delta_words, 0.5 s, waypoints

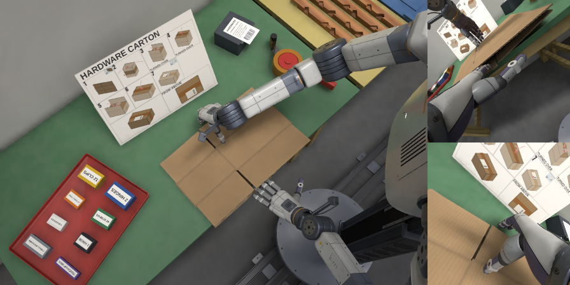R -14 1189 532, 9 99 -10, -66 14 74, 96, tips 15 -12 123, 21 98 127, 4 104 126, -12 107 122, -28 104 102. L 212 1261 290, -10 99 12, 66 16 -74, 78, tips 109 -59 60, 27 -144 96, 5 -159 94, -17 -146 96, -39 -125 84. Base. Camera 2030, 0 93 38, 100 0 0

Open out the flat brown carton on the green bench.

R right 64 up 56 away 18 tipnear 14 cw 23 tipleft 1t500500500i500507498m500502500r500500500l500500500 L right 3 down 10 near 3 tipnear 3 tipright 3 close 17t500500500i499510510m498514516r500509508l500500499 B500500500
